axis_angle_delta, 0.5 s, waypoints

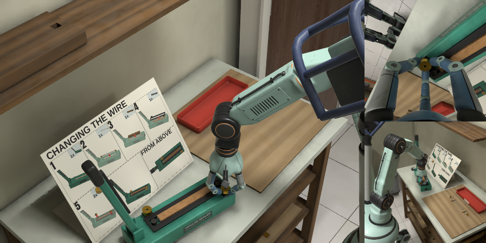R 346 176 84, 0 1 -100, 99 11 0, 21, tips 0 -19 147, 16 10 146, -15 9 145. Base. Camera -242 953 1214, 51 -54 -67, -75 -66 -4

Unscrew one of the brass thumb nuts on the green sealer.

position: 0.0 -0.1 0.1; rotation: -0.01 -0.01 1.00 62.8; gripper: 0.6; thumb: 0.0 1.3 -0.6; index: -1.4 -1.1 -0.8; middle: 1.4 -0.9 -0.7
base: 0.0 0.0 0.0
